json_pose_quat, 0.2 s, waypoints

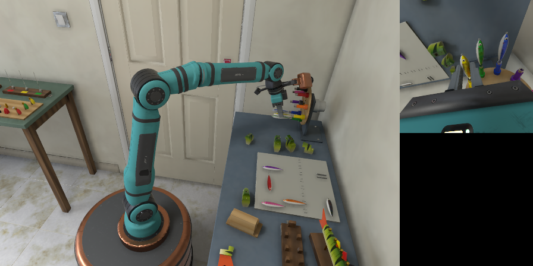R 652 426 149, 35 1 -94, -3 100 0, 18. Base. Camera 518 -733 875, -18 77 -61, 97 22 0
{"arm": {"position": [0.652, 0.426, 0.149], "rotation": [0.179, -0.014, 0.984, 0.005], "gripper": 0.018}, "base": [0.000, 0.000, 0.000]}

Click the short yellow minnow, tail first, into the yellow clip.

{"arm": {"rotation": [0.178, -0.015, 0.984, 0.004], "gripper": 0.029}}
